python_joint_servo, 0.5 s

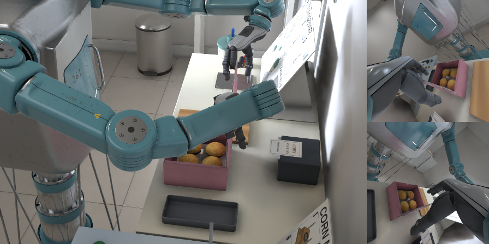R joints 75 21 -65 61 115 -88 -93, 497 -61 1064, 2 28 -96, -60 77 21, 96, tips 15 -12 123, 21 101 126, 5 106 125. L joints 73 27 -49 49 106 -110 -110, 508 202 1064, 0 -28 -96, 66 72 -21, 45, tips 15 -5 124, 15 -88 125, 6 -43 74. Torso joints 391. Base. Camera 518 -1046 1785, -11 81 -58, 99 13 0
right.servo_j([1.315, 0.366, -1.126, 1.068, 2.010, -1.538, -1.627])
right.gripper.move(0.096)
right.move_thumb(0.015, -0.012, 0.123)
right.move_index(0.021, 0.101, 0.126)
right.move_middle(0.005, 0.106, 0.125)
left.servo_j([1.266, 0.469, -0.855, 0.850, 1.844, -1.918, -1.912])
left.gripper.move(0.045)
left.move_thumb(0.015, -0.005, 0.124)
left.move_index(0.015, -0.088, 0.125)
left.move_middle(0.006, -0.043, 0.074)
torso.move(0.391)
base.move(0.000, 0.000, 0.000)

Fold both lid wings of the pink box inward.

right.move_index(0.021, 0.106, 0.124)
right.move_middle(0.004, 0.106, 0.125)
left.servo_j([1.265, 0.470, -0.855, 0.852, 1.844, -1.917, -1.910])
left.gripper.move(0.088)
left.move_thumb(0.015, 0.012, 0.123)
left.move_index(0.021, -0.103, 0.125)
left.move_middle(0.004, -0.097, 0.125)
